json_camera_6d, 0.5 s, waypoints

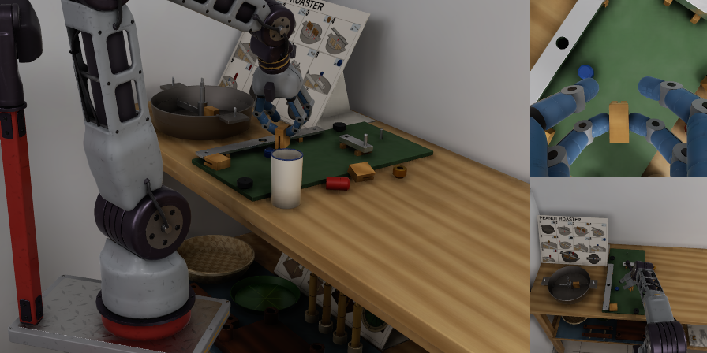R 40 -106 1697, 14 69 71, 93 14 -33, 34, tips 18 -25 147, 18 25 146, -18 14 144, -18 -14 145. Camera 656, 2 -92 -38
{"arm": {"position": [0.040, -0.106, 1.697], "rotation": [0.330, -0.707, 0.625, 0.933, 0.144, -0.330], "gripper": 0.034, "thumb": [0.018, -0.025, 0.147], "index": [0.018, 0.025, 0.146], "middle": [-0.018, 0.014, 0.144], "ring": [-0.018, -0.014, 0.145]}}

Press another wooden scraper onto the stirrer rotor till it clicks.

{"arm": {"position": [-0.063, -0.187, 1.686], "rotation": [0.122, -0.728, 0.674, 0.991, 0.057, -0.117], "gripper": 0.034, "thumb": [0.018, -0.025, 0.147], "index": [0.018, 0.026, 0.146], "middle": [-0.018, -0.002, 0.137], "ring": [-0.018, 0.002, 0.137]}}
